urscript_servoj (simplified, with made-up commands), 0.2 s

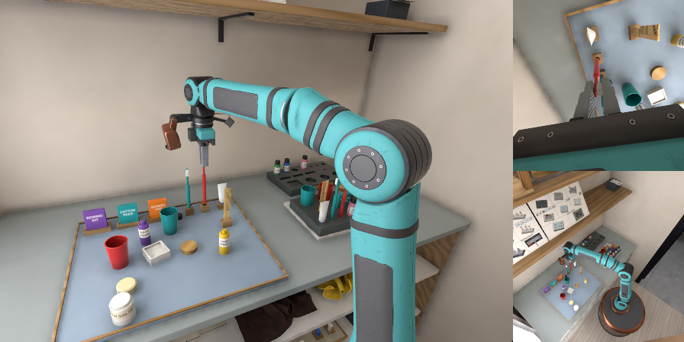R joints -17 8 83 0 88 -73, 718 195 202, 0 0 -100, -100 1 0, 13. Camera -88 405 557, 81 -41 -42, -43 -90 5
servoj([-0.2897, 0.1468, 1.4560, -0.0032, 1.5322, -1.2680])
rq_move(225)

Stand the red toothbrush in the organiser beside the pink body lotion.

servoj([-0.2426, 0.1686, 1.3536, -0.0033, 1.6135, -1.3195])
rq_move(232)
